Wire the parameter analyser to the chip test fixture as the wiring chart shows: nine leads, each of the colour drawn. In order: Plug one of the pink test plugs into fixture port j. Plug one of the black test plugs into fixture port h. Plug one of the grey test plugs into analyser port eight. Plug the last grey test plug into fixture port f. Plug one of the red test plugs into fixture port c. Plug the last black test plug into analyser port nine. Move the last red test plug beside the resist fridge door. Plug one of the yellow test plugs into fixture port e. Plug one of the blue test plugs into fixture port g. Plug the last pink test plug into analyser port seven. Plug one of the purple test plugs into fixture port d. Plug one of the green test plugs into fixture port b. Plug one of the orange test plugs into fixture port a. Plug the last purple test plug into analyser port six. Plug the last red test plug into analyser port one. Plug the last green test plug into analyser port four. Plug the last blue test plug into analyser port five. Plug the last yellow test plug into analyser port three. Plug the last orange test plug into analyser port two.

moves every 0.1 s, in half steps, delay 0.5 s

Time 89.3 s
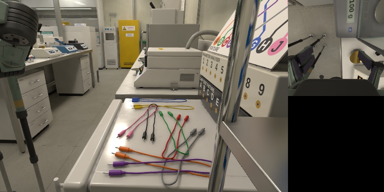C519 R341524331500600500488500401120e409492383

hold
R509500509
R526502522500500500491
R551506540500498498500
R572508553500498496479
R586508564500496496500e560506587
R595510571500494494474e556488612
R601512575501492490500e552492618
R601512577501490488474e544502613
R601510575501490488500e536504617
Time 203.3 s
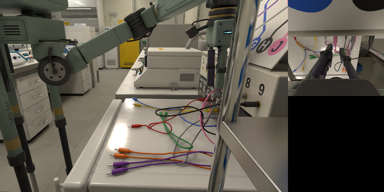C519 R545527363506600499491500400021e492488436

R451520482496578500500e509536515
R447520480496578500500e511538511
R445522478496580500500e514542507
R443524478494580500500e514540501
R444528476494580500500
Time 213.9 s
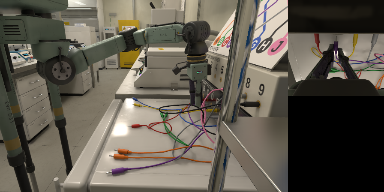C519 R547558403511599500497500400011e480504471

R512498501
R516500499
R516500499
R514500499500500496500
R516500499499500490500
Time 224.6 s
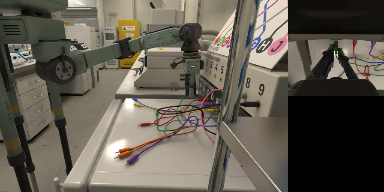C519 R548558430509600499497500400011e471515483

R514500499
R514500499500500494500
R518500499501500486500
R518502497499500486500
R518502497499500488500
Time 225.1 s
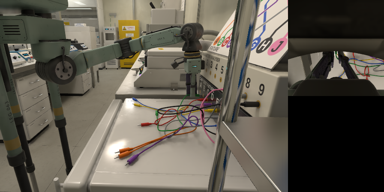C519 R550558430509600499497500400011e472515482

R518500497
R518500497
R514500497498502496500
hold
R504498498
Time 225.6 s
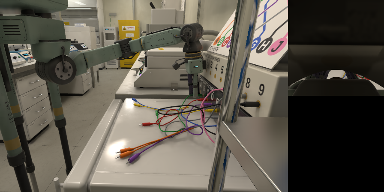C519 R552558430514599500497500400011e472515482

R498498498500500498500
R496498498500500500500
hold
hold
R496498498500502500510
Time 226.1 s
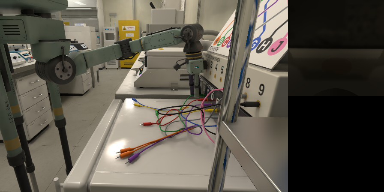C519 R554558430516599500497500400011e473516482

hold
hold
hold
Re498492500
R486490499
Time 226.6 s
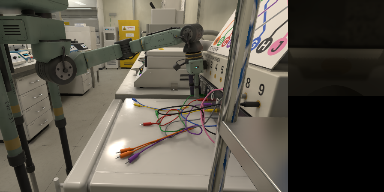C519 R554558430516599500497500400011e472516482

R468474498
R449462484498516500500
R436462467498536500500
R437472457500554500500e481500515
R445482454500568500500e489506509
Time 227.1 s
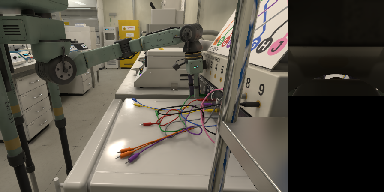C519 R553558429516599500497500400021e472515482

R449490452498576500500e496514506
R451494450498578500500e502520502
R452494446498578498500e510524497
R448494440498580498500e517522491
R446498436498578500500e523520486
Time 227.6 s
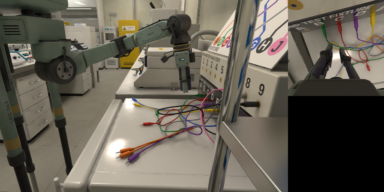C519 R539549423517598495469500405021e467513486

R447500434498574502500e530520480
R447502432498572502500e534520476
R445504430498572500500e536520473
R441506424496574500500e532494470
R443508424498574502500e532482468
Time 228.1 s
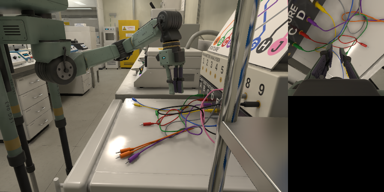C519 R526547409511598484414501448021e467518486

R443508424498574502500e543492455
R443510424498572502500e552512446
R443512424498572502500e555520440
R445514424498572502500e553514434
R444518420498572502500e554514424
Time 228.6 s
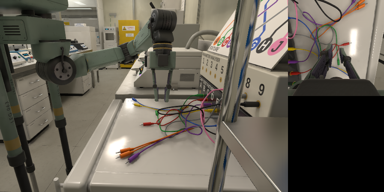C519 R511548390498598479401500512021e476521480

R444522418498568502500e546488423
R446526422498558502500e537480427
R451528426498544502500e533490426
R464532445498526502500
R477532464
